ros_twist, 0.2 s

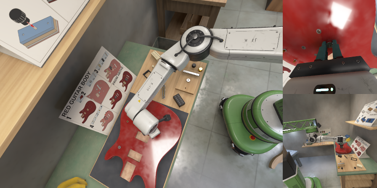R 873 64 924, 0 0 -100, -48 88 0, 20. Base. Camera 804 160 1678, 13 -37 -92, -98 8 -18

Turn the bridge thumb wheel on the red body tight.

twist: {linear: {x: -0.003, y: -0.002, z: -0.002}, angular: {x: 0.00, y: 0.00, z: -1.50}}
gripper: {position: 0.014}
cmd_vel: {linear: {x: 0.000, y: 0.000}, angular: {z: 0.00}}
